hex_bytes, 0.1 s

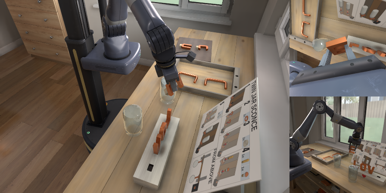R 106 469 610, 27 93 24, 17 20 -97, 44. Base. Camera 695, -1 66 75, 100 1 0

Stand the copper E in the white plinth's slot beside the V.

7338D17A478E8B586CAF8800800800
